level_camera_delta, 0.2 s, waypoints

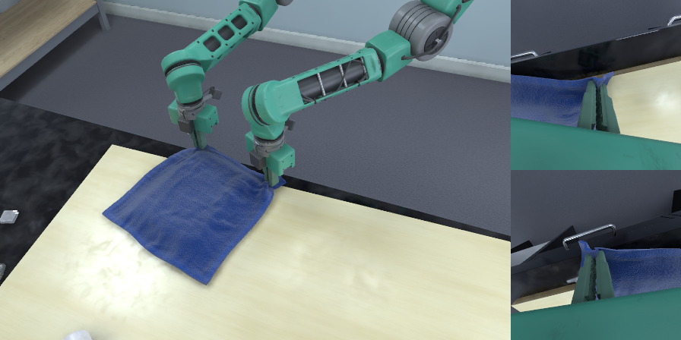R -197 801 805, 0 100 0, 90 0 -44, 5. L -15 792 664, 0 100 0, 65 0 -76, 4. Base. Camera 993, -5 74 67, 100 7 0

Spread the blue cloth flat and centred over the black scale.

R501511502500500500502 L502506503500500500496 B500500500
